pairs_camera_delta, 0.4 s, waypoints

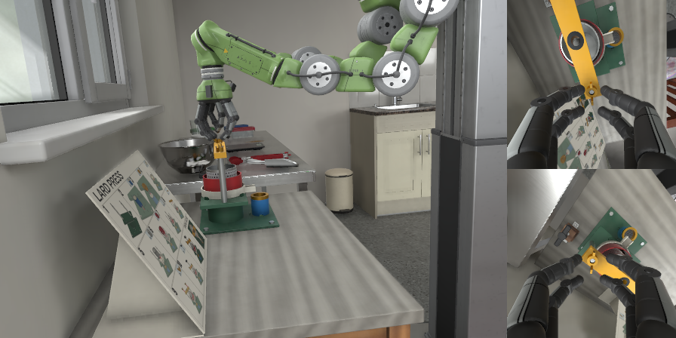R -116 -134 1249, 7 98 21, 72 9 -68, 35, tips 18 -21 146, 18 30 147, -18 20 147, -18 -21 146. L -97 -94 1068, 7 98 20, 97 -3 -23, 22, tips 18 20 146, 18 -18 146, -18 -18 146, -18 18 146. Base. Camera 399, -7 -98 -21

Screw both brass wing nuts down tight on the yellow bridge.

R: position x=+3 y=+21 z=+3 rotation rx=+0.0 ry=-0.2 rz=-0.1 grip=-12 thumb thumb_x=+0 thumb_y=+4 thumb_z=+0 index index_x=+0 index_y=-9 index_z=+0 middle middle_x=+0 middle_y=-4 middle_z=+0 ring ring_x=+0 ring_y=+4 ring_z=+0 | L: position x=+1 y=+21 z=+5 rotation rx=+0.2 ry=-0.3 rz=+0.1 grip=-8 thumb thumb_x=+0 thumb_y=-4 thumb_z=+0 index index_x=+0 index_y=+3 index_z=+0 middle middle_x=+0 middle_y=+4 middle_z=+0 ring ring_x=+0 ring_y=-4 ring_z=+0 | base forward=+0 left=+0 turn_left=+0.0
